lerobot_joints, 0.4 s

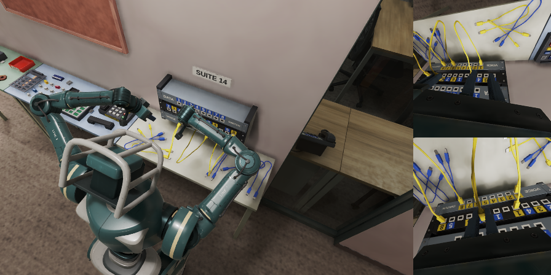R joints 114 21 -92 98 88 -86 77, 496 -28 1039, 44 1 -90, -2 100 0, 14. L joints 137 54 -106 120 105 -76 45, 423 170 1088, 44 -17 -88, 36 93 0, 26. Torso joints 308. Base. Camera -128 -345 1929, 54 23 -81, 44 -90 4
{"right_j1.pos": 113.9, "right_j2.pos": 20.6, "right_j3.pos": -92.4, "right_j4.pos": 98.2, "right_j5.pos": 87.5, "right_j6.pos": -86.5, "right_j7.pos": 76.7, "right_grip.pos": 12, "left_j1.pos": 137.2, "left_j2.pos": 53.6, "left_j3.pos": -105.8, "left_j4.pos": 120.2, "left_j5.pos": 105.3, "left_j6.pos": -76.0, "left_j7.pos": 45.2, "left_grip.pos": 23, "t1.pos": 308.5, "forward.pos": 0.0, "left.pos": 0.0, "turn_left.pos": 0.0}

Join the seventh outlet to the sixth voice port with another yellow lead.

{"right_j1.pos": 107.9, "right_j2.pos": 17.2, "right_j3.pos": -96.8, "right_j4.pos": 91.8, "right_j5.pos": 81.9, "right_j6.pos": -80.9, "right_j7.pos": 76.4, "right_grip.pos": 0, "left_j1.pos": 140.0, "left_j2.pos": 67.9, "left_j3.pos": -105.6, "left_j4.pos": 116.5, "left_j5.pos": 108.9, "left_j6.pos": -85.8, "left_j7.pos": 26.3, "left_grip.pos": 23, "t1.pos": 308.8, "forward.pos": 0.2, "left.pos": 0.0, "turn_left.pos": 0.0}
